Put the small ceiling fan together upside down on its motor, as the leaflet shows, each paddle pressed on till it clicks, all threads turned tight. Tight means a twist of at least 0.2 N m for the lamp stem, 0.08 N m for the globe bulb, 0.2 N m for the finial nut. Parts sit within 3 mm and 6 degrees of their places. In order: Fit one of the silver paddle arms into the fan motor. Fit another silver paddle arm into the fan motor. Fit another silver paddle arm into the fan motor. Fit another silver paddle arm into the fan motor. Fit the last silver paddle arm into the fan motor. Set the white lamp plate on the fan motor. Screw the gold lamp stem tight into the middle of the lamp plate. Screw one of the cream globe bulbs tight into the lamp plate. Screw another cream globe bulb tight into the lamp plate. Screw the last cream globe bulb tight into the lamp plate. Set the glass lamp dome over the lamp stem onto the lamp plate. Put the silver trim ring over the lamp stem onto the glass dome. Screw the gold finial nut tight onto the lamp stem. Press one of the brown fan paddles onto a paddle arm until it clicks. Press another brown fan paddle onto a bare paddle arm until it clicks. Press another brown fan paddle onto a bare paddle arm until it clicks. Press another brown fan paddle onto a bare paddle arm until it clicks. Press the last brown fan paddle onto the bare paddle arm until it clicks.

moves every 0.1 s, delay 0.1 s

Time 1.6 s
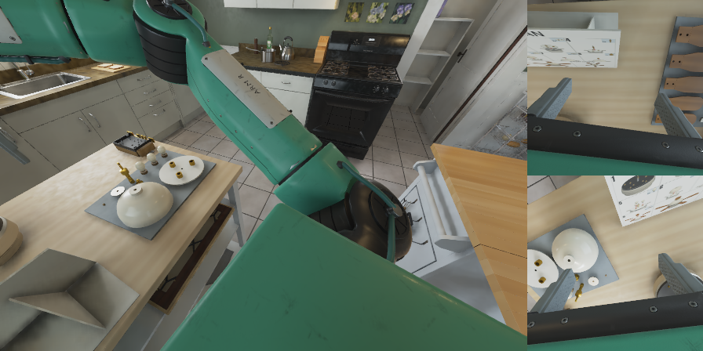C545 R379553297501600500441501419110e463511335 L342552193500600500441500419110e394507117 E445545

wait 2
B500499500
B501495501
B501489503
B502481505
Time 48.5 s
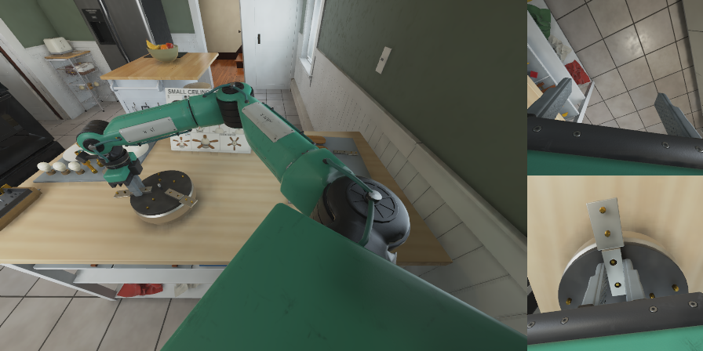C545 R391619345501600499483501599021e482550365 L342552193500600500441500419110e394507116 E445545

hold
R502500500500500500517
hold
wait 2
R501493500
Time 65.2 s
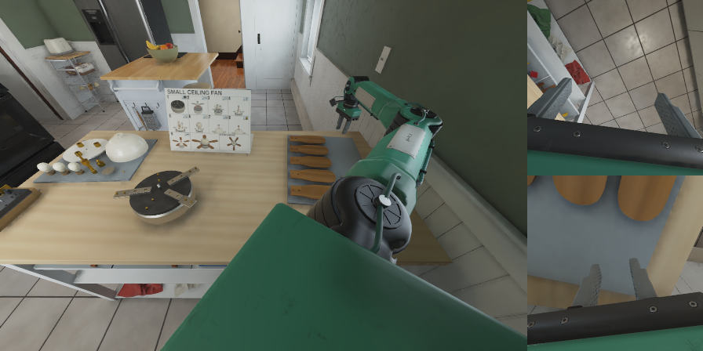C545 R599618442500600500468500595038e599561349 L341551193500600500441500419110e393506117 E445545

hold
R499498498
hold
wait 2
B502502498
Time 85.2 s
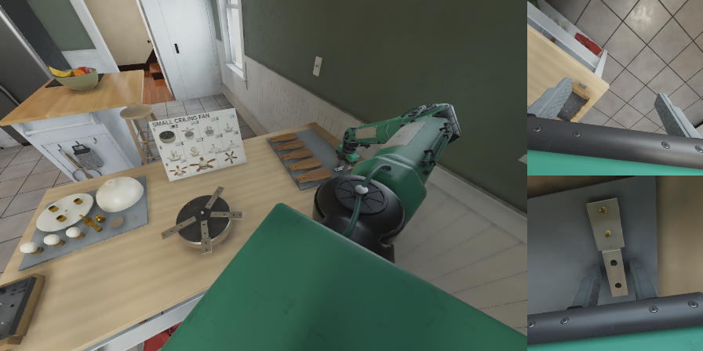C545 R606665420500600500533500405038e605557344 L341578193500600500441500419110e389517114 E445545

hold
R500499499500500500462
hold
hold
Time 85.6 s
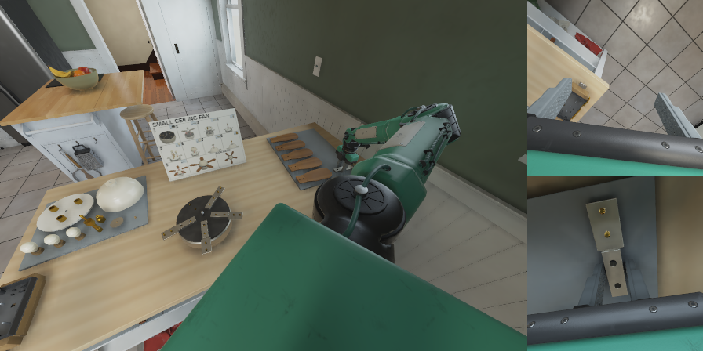C545 R606665420500600500533500405021e604557344 L341578193500600500441500419110e389517114 E445545

hold
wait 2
R500487499
R498475498
R489467493500496500500e515491481
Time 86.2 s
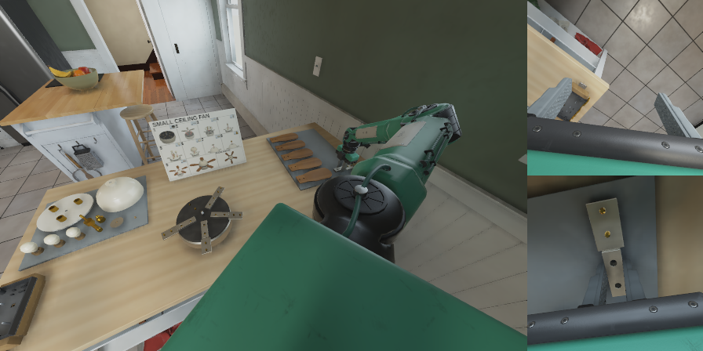C545 R606662420500600500533500405021e607555341 L341578193500600500441500419110e389517113 E445545

R476466488500491501500
R461474482500486501500
R449485477500483500500
R443490476500481500500e504495494
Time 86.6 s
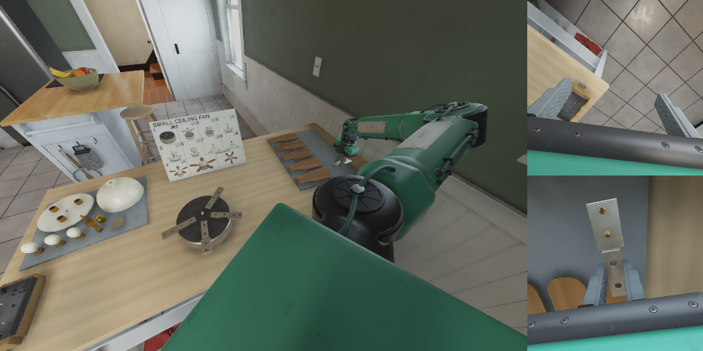C545 R596651416500600500544500410021e611552335 L341579193500600500441500419110e389517114 E445545

R444491476500480500500e502499497
R444491475499480500500e499498501
R444490475499480500500e495498507
R444490475500480501500e495500507
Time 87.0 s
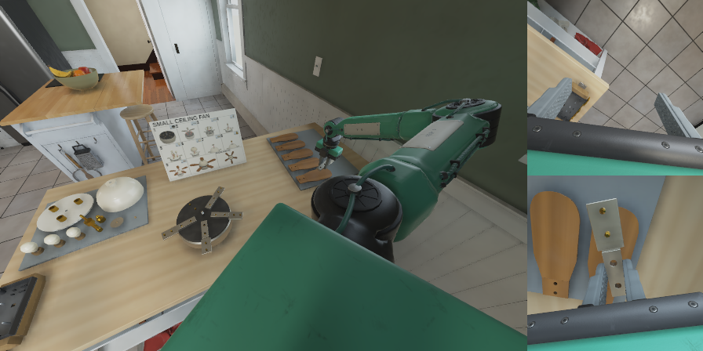C545 R571647406501600500568500427021e612549334 L341578193500600500441500419110e389517114 E445545

R444491475500481501500e492503511
R444491475499481500500
R445491476500481500500
R445491475500480500500
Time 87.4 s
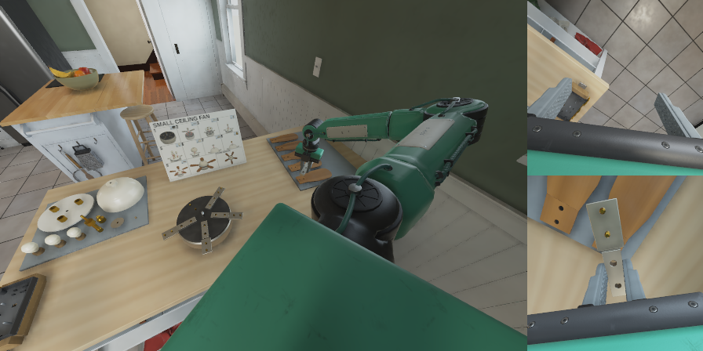C545 R543643394501600500589499454021e607551341 L341579193500600500441500419110e389517114 E445545

R445490475499480500500
R445490476500481500500e478512524
R445491476500481501500
R445491476500481501500
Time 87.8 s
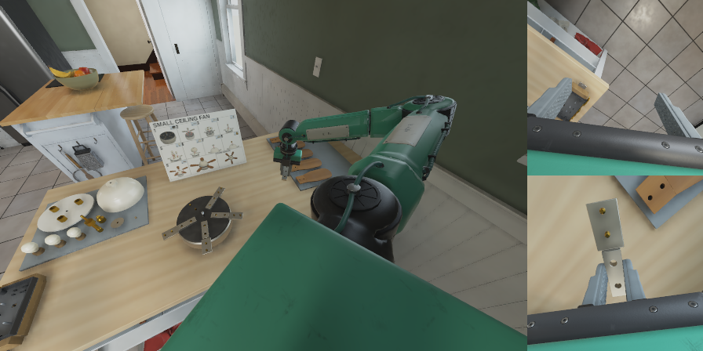C545 R521640386501600500598499479021e600554348 L341579193500600500441500419110e389517114 E445545

R445491475500481500500
R444490475500480500500
R444490476499480500500
R444490475500480500500
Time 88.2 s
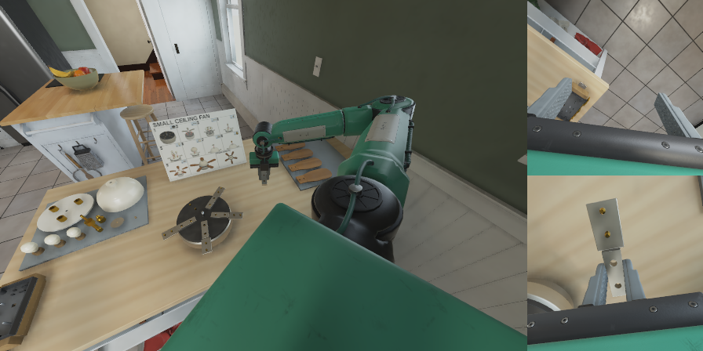C545 R494636374501600500599499512021e580559364 L341579193500600500441500419110e389517113 E445545

R445491475500481501500
R445491475500481501500
R445491476500481500500e441504519
R445491476500481500500
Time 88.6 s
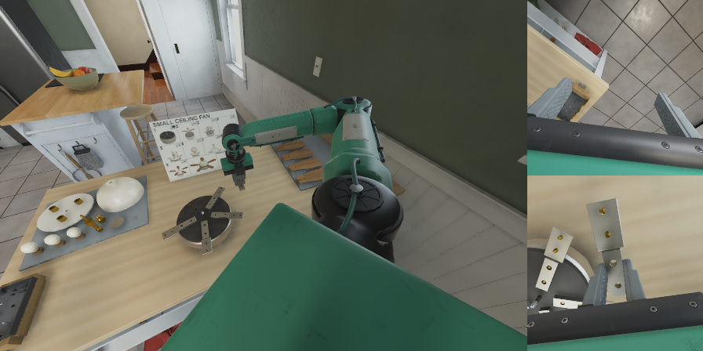C545 R472632365501600500593499538021e564563372 L342579193500600500441500419110e390517113 E445545

R444491476500480500500
R445493475500480501500
R446494475500481501500
R453502478500483501500
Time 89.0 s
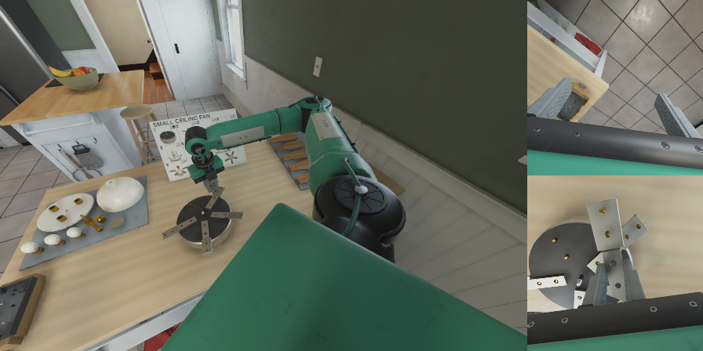C545 R447629355501600500577499564021e537564377 L342579193500600500441500419110e390517113 E445545

R461511482500486501500
R475519489500491500500
R488520494500495500500e483507497
R496513498500498501500e491504498
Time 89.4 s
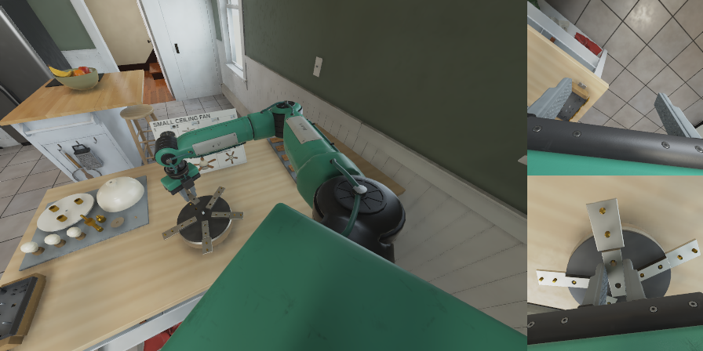C545 R429635348502600500561499579021e516569376 L342579193500600500441500419110e390517113 E445545

R500503500e496501499
hold
hold
hold
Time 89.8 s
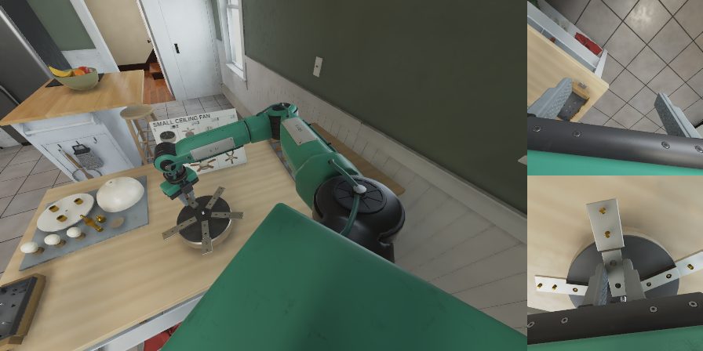C545 R428637347501600500561500580021e516569376 L342579193500600500441500419110e390517113 E445545

hold
R502499501
R503499501
hold
hold
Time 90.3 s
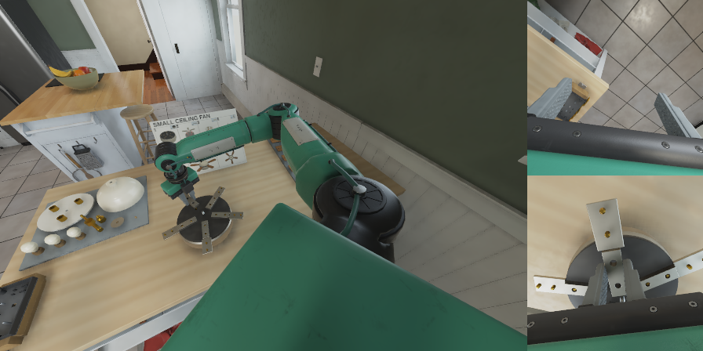C545 R429637348501600500561500579021e516569376 L342579193500600500441500419110e390517113 E445545

hold
R501507500
R500514500500500501500
R501515500
R501513500
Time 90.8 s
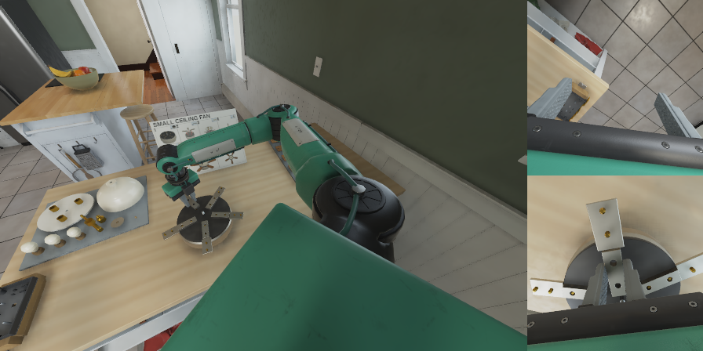C545 R428640348500600500561500579021e516570376 L342579193500600500441500419110e390517113 E445545

R501511500
R501508500
R501505500
hold
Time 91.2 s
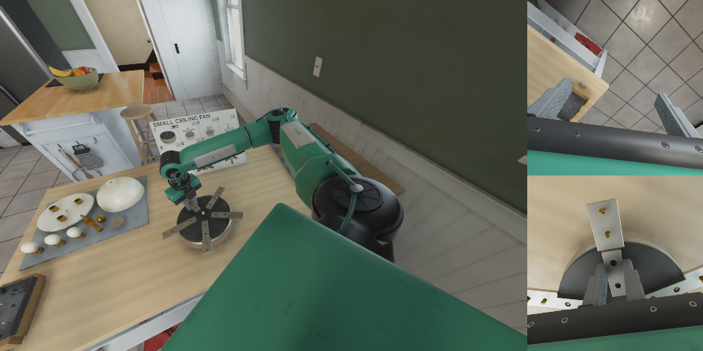C545 R428646348500600500561500579021e516572375 L342579193500600500441500419110e390517113 E445545

hold
hold
R501501500500499501517 L495507495500504500460
R501499500 L488515490500509500460
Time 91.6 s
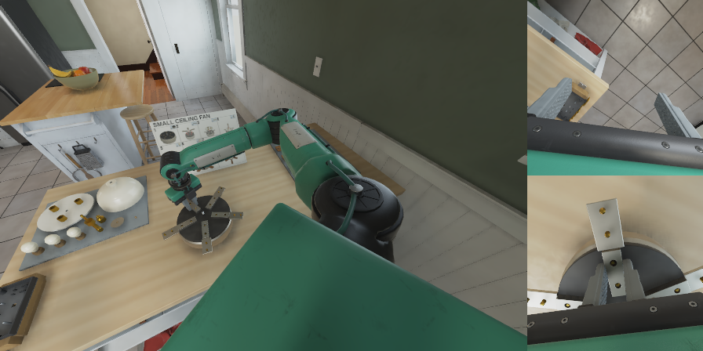C545 R428646348500600500561500580023e516573375 L341579193500600500441500419108e390517113 E445545

R501488500500500500500 L479525485500514500460
R503475500 L474532481500518500464
R513464503 L471536478500520500500
R527459507 L469538476500521501500
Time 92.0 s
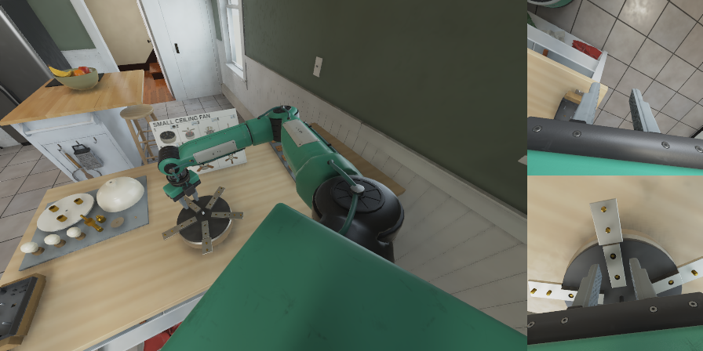C545 R429639348500600500560500580038e517571376 L331592186501600500424501435040e388523112 E445545

R542465513 L469538476501522501500
R554474516e555483503 L469539477501522501500
R558479516 L468538478500522501500
R559478516 L467539477499522501500
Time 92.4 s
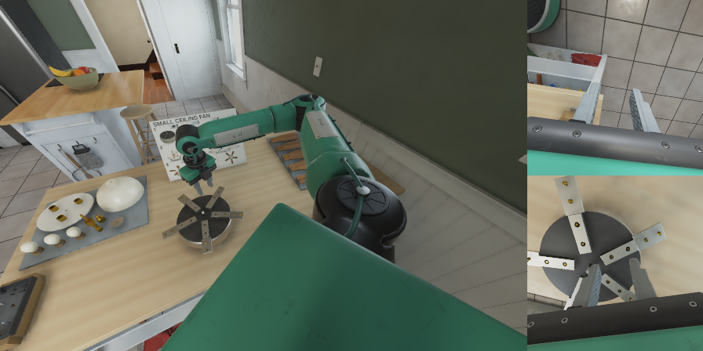C545 R451623354499600500560501580038e542561377 L314611174501600501405501468040e382531115 E445545

R559478515500500499500 L467539477500522501500
R559479514 L467539477500522501500
R560479512 L469537478500520501500
R561479511 L473533481501518501500
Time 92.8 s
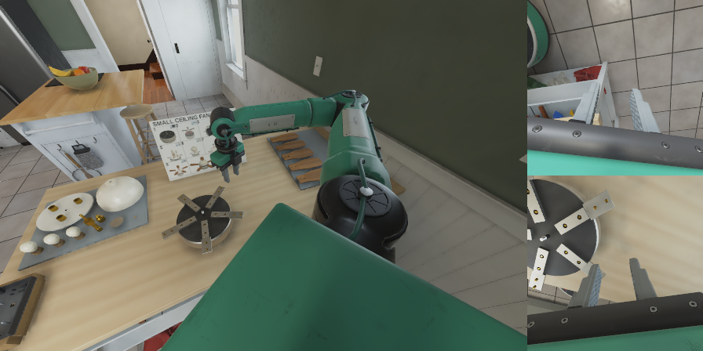C545 R473614359499600500560500580038e563558372 L301626165501600500400501497040e376535121 E445545

R559479510 L480524486501514501500e486508519
R560478509 L486517490500510501500e488502519
R561478509 L493509495e492501513
R561480507 L499502499500501501500e497501505
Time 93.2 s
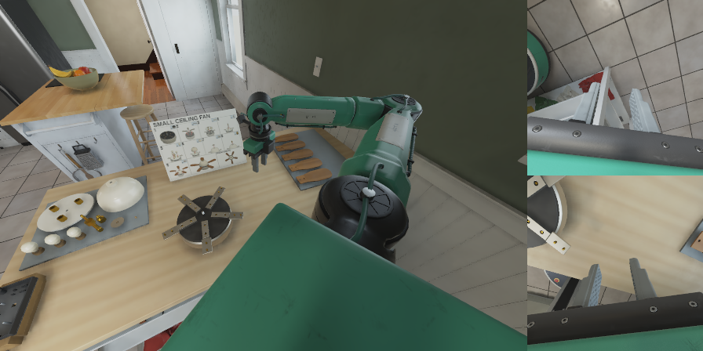C545 R499606363499600500560500580038e590556358 L293637159501600500401501516040e370539129 E445545

R561481505
R561484504
R557488503500500499500e535505454
R554490503e530507456 L500499500
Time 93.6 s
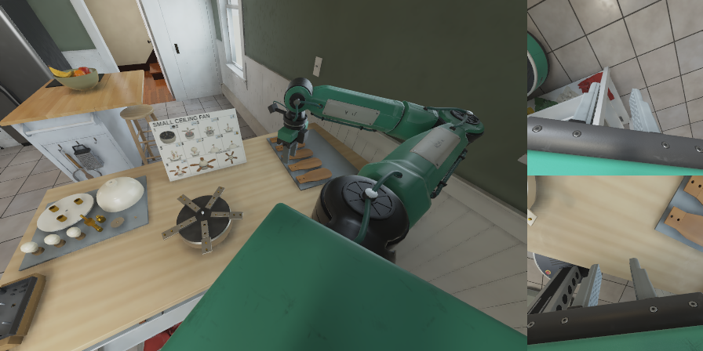C545 R525598365499600500560500580038e610557337 L292637160500600500401500516040e369539130 E445545

R542493502
R530496501e514497475
R516498501e506494488
hold
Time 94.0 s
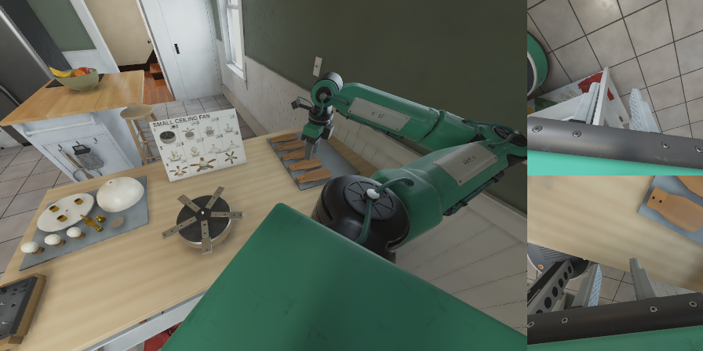C545 R541596366500600500560500580038e620558321 L292637160500600500401500516040e369539130 E445545

R501500500
hold
hold
hold
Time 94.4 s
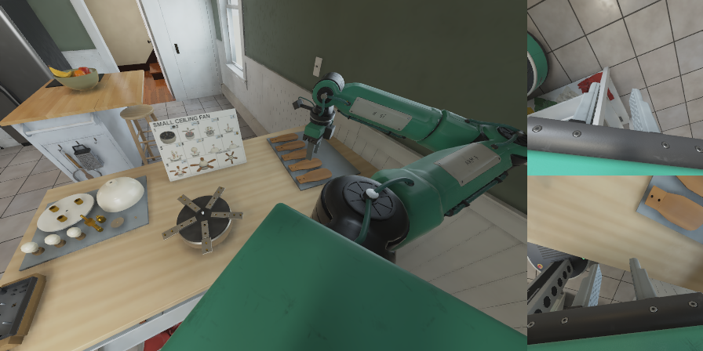C545 R541596366500600500560500580038e621558320 L292637160500600500401500516040e369539130 E445545

L502498499
L502498499
hold
hold
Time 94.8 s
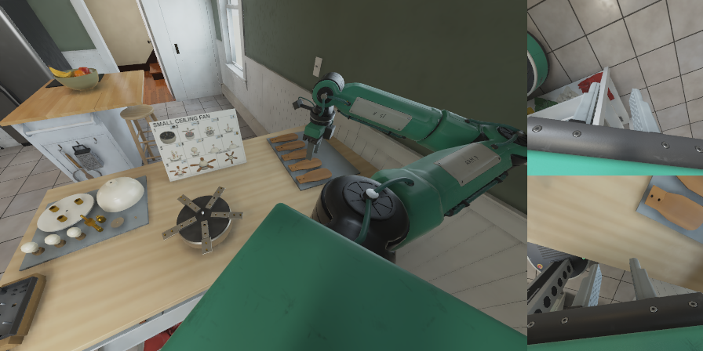C545 R541596366500600500560500580038e621558320 L292637160500600500401500516040e369539130 E445545

hold
B500502496
B501505487
L501499499 B502508477
B502512468
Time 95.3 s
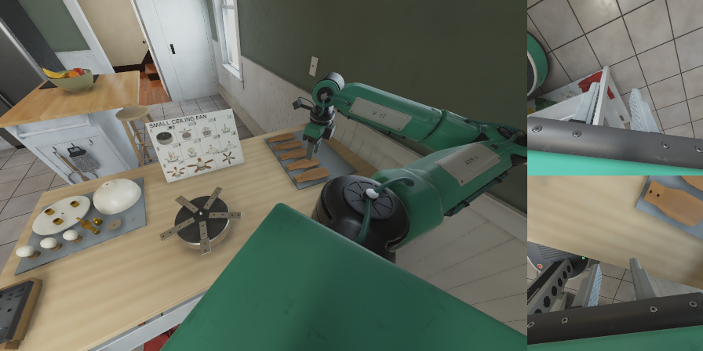C545 R541596366500600500560500580038e620558320 L292637160500600500401500516040e369539130 E445545

B503516458
R501499498 B504519449
B504521443
B505524436
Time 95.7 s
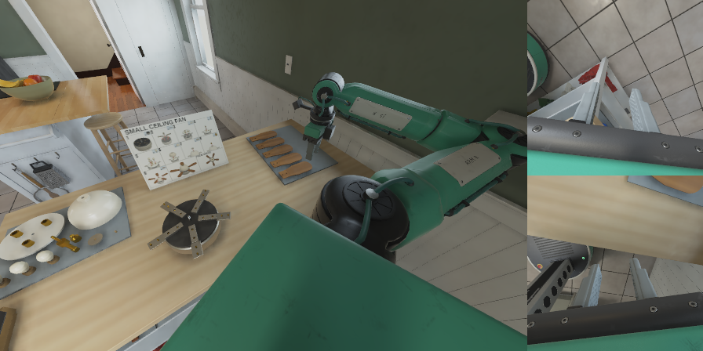C545 R541596366500600500560500580038e621558320 L292637160500600500401500516040e369539130 E445545

B506525431
B506527426
B506528422
B507529422
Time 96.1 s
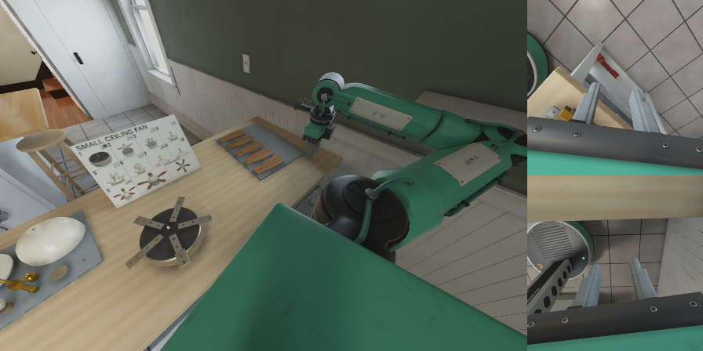C545 R541596366500600500560500580038e621558320 L293637160500600500401500515040e369539130 E445545

B507529420
B507529420
B507528424
B506527427
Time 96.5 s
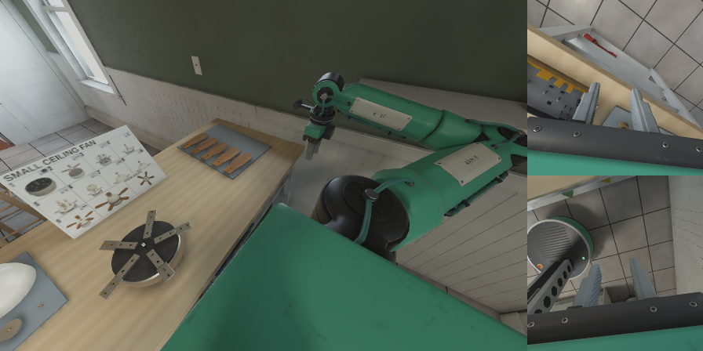C545 R541596366500600500560500580038e619558324 L292637160500600500401500515040e373539127 E445545

B505525431
B505523436
B505521444
B504518451
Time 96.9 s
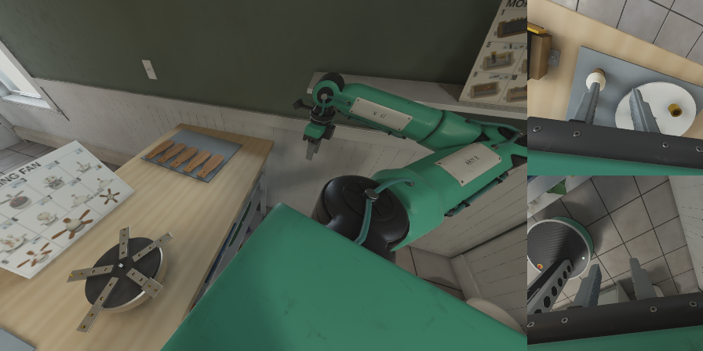C545 R541596366500600500560500580038e619558323 L293637160500600500401500516040e372539128 E445545

B503515459
B502512467
B501508478
B501504488
